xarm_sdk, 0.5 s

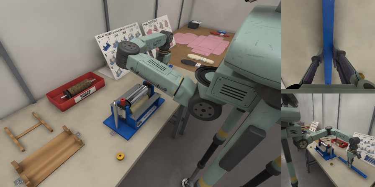R 588 -339 833, 0 0 -100, -100 1 0, 26. Base. Camera 195 463 1385, 44 -62 -65, -81 -59 3
arm.set_servo_cartesian([588.2, -339.4, 832.6, 179.9, 0.3, -90.7])
arm.set_gripper_position(182)
base.move(0.0, 0.0, 0.0)

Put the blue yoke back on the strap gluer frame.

arm.set_servo_cartesian([582.6, -246.4, 927.7, 179.9, 0.1, -90.7])
arm.set_gripper_position(109)
base.move(0.0, 0.1, 0.0)
